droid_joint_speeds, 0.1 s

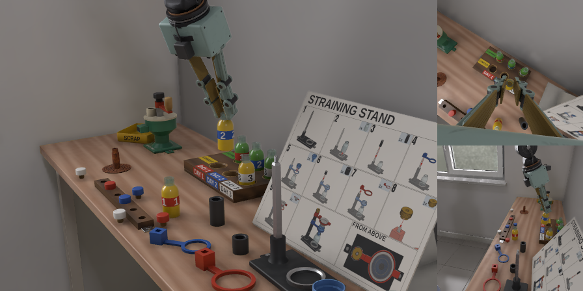R joints -26 50 102 4 3 -4, 865 407 212, 38 19 -91, 44 -90 0, 21. Torso joints 260. Base. Camera 231 -920 554, 40 87 -28, 90 -43 -5

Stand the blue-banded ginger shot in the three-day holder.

[-0.08, 0.26, -0.34, -0.80, 0.08, 0.82, 1.00, 0.000, 0.000, 0.000, 0.00]
